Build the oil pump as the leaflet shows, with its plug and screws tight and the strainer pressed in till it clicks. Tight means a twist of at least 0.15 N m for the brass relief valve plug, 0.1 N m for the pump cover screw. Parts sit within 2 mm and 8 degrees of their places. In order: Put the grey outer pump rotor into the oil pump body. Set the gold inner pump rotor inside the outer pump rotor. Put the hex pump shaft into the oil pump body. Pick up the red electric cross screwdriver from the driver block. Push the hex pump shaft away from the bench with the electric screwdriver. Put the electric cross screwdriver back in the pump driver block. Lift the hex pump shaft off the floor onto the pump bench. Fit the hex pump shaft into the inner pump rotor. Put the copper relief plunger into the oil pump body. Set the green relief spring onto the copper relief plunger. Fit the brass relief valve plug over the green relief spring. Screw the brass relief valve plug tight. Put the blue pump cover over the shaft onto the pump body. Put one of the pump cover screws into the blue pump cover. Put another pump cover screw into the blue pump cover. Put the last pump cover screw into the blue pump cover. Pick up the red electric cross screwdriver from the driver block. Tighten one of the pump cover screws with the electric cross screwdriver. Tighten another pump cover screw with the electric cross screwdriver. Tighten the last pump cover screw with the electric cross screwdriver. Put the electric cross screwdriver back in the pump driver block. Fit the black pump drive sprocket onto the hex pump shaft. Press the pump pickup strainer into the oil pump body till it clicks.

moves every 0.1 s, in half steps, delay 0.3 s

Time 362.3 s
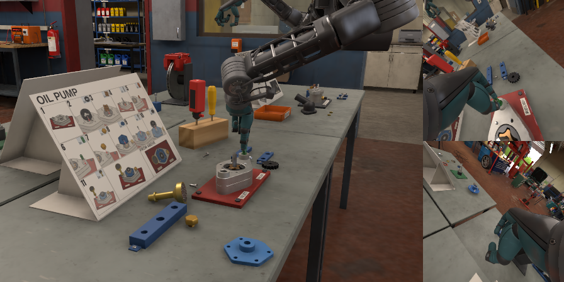C517 R518506722500600500400500505013t517527607i517567608m506543574r490541566e614504752 L524579510500600500484500401003t514467625i516443626m507456568r490458560e593489470

hold
hold
hold
Lt501497499i500503499
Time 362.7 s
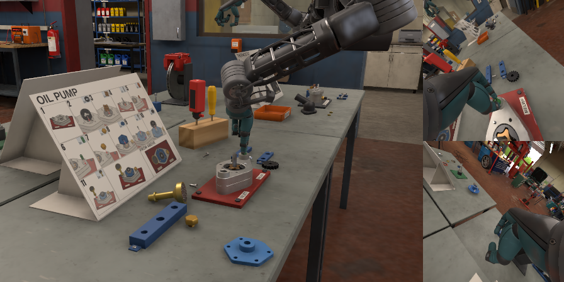C517 R518506722500600500400500505013t517527607i517567608m506543574r490541566e614504752 L524581510500600500484500401003t514467625i516443626m507456568r490458560e592490470

Lt499500500i500501500
Lt500502500i500498500
Lt500504500i500496500
Lt501506500i499492499m500500502r500501501
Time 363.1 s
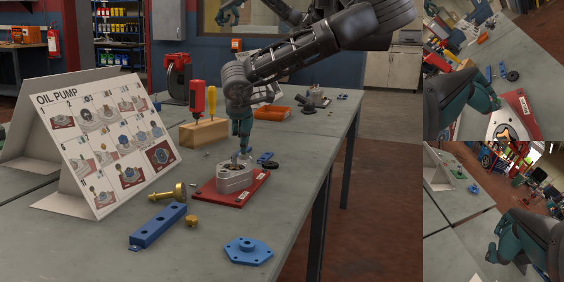C517 R518506722500600500400500505013t517527607i517567608m506543574r490541566e614504752 L524581510500600500484500401003t514467624i516443626m507456568r490458560e592490470

Lt501504500r500501503
Lt501500500i499496500m500500502r500501504
Lt500498500m500500502r500501504
Lm499500502
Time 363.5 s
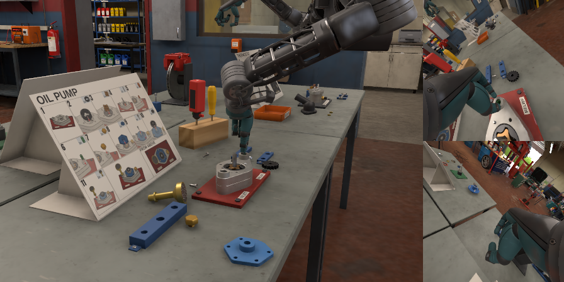C517 R518506722500600500400500505013t517527607i517567608m506543574r490541566e614504752 L524581510500600500484500401007t514470625i516441626m507456568r490458561e592490470

Li500501500m499500502
Lt500499500m500500502
Lm500500502
hold
